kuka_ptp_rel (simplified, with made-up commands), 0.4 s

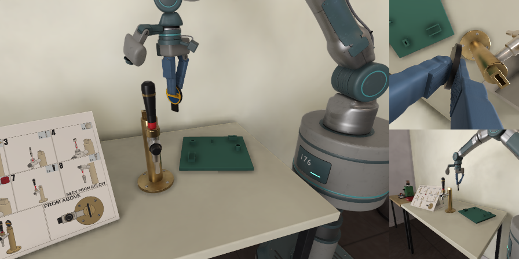R joints 14 32 75 0 72 48, 635 -153 299, 0 0 -100, 88 47 0, 5. Torso joints 219. Base. Camera 823 519 497, -32 -84 -43, -93 36 -2

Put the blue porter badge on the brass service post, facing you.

PTP_REL {A1 -2.92, A2 9.03, A3 -22.02, A4 0.24, A5 12.74, A6 -28.80}
GRIP(0.4)
